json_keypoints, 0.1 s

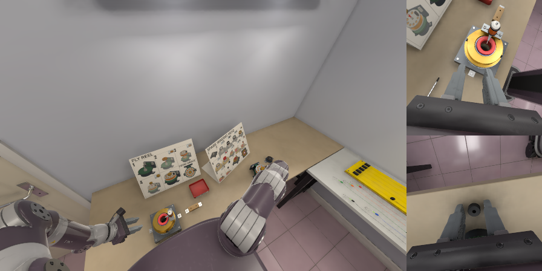R 226 -677 14, 0 -1 -100, -2 100 -1, 35. L 325 169 175, 15 -57 -81, -96 -27 1, 34. Base. Camera 15 -40 950, 65 -33 -69, -45 -89 0
{"right": {"points": [225.4, -676.7, 134.0, 226.4, -705.1, 14.2, 225.4, -649.8, 13.8]}, "left": {"points": [307.0, 237.2, 271.7, 299.5, 161.6, 175.0, 351.1, 176.2, 174.5]}, "base": [0.0, 0.0, 0.000]}

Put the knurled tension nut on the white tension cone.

{"right": {"points": [225.8, -676.4, 134.7, 226.4, -687.1, 14.8, 226.0, -666.8, 14.7]}, "left": {"points": [307.0, 237.6, 271.5, 299.5, 162.0, 174.9, 351.0, 176.6, 174.3]}}
